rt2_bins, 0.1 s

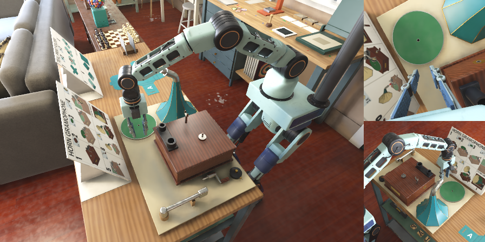R 650 -131 81, -1 0 -100, -99 16 1, 36. Base. Camera 767 506 794, -32 -62 -72, -90 44 1

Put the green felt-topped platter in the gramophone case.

0 123 125 131 128 127 140 188 128 128 128
